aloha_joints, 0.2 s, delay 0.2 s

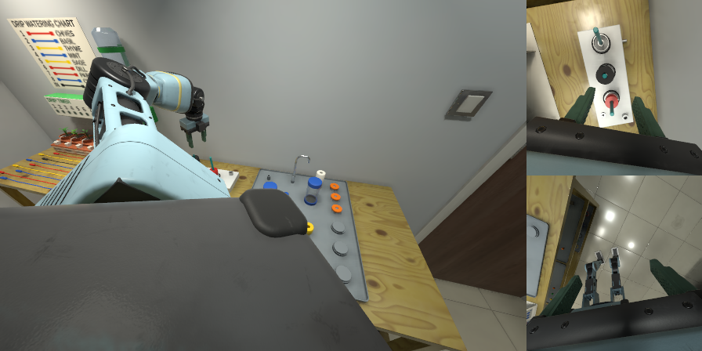R joints 106 39 -56 131 -71 115 -85, 325 -168 348, 0 0 -100, 0 -100 0, 110. L joints 53 113 -71 62 -66 67 -110, 134 856 218, -10 17 -98, 87 49 0, 60. Torso joints 459. Base. Head 66 39. Camera 115 78 607, 32 71 -63, 91 -41 0
[0.927, 1.964, -1.237, 1.076, -1.151, 1.162, -1.916, 0.55, 1.849, 0.683, -0.979, 2.279, -1.240, 2.014, -1.486, 1.00, 0.459, 0.000, 0.000, 0.000, 1.151, 0.686]

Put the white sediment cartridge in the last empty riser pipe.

[0.774, 1.902, -0.883, 1.179, -1.334, 1.251, -1.813, 0.55, 1.849, 0.683, -0.979, 2.279, -1.240, 2.014, -1.487, 1.00, 0.459, 0.000, 0.000, 0.000, 1.151, 0.686]
